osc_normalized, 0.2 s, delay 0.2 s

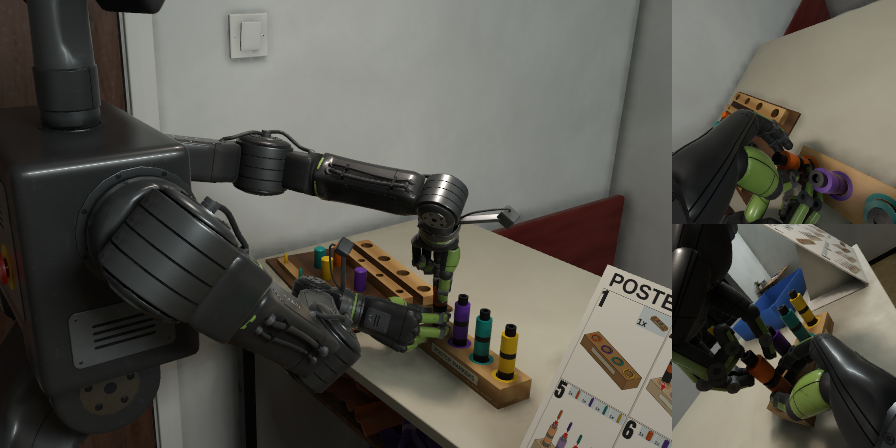R 594 18 821, 96 0 -28, 0 -100 0, 17, tips 14 30 124, 23 62 125, 5 62 125, -10 43 56, -22 42 51. L 602 17 870, 1 -1 -100, -65 -76 0, 25, tips 15 -27 124, 23 -67 125, 6 -66 125, -10 -41 66, -22 -39 59. Base. Camera -164 -784 1405, 53 77 -36, 83 -56 2

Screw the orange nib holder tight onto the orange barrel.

[-0.001, -0.003, 0.000, 0.000, 0.000, 0.000, 0.96, 0.000, 0.000, 0.000, 0.000, 0.000, 0.000, 0.000, 0.000, 0.000, 0.000, 0.000, 0.000, 0.000, 0.000, 0.000, 0.001, -0.003, -0.002, 0.003, 0.004, 0.030, 0.62, 0.000, -0.008, 0.000, 0.000, 0.012, 0.000, 0.000, -0.027, -0.006, 0.000, 0.000, 0.000, 0.000, 0.000, 0.000, 0.000, 0.000, 0.000]
